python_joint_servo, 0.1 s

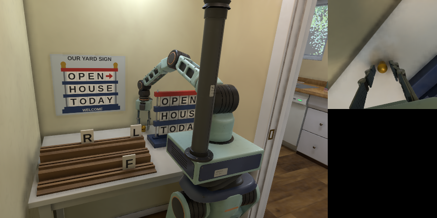R joints 2 68 18 60 -21 55 -130, 669 71 35, -1 -1 -100, -54 -84 1, 50. Torso joints 435. Base. Camera -571 482 572, 87 -39 -30, -39 -92 6
arm.servo_j([0.040, 1.193, 0.311, 1.043, -0.361, 0.961, -2.274])
arm.gripper.move(0.050)
torso.move(0.435)
base.move(0.000, 0.000, 0.000)

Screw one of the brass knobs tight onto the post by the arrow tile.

arm.servo_j([0.038, 1.187, 0.307, 1.057, -0.365, 0.946, -2.267])
arm.gripper.move(0.010)
